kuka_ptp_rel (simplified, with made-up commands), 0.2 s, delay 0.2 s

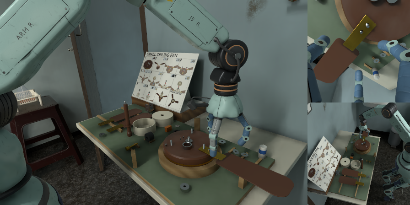R joints 38 36 88 8 49 -41, 418 -347 878, 0 0 -100, 100 -4 0, 93, tips 0 -67 147, 42 24 147, -42 24 147. Torso joints 239. Base. Camera -80 -509 1198, 72 60 -35, 62 -78 -8

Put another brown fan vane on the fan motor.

PTP_REL {A1 -5.51, A2 -2.66, A3 3.96, A4 -0.64, A5 -1.98, A6 -1.76}
GRIP(93.5)
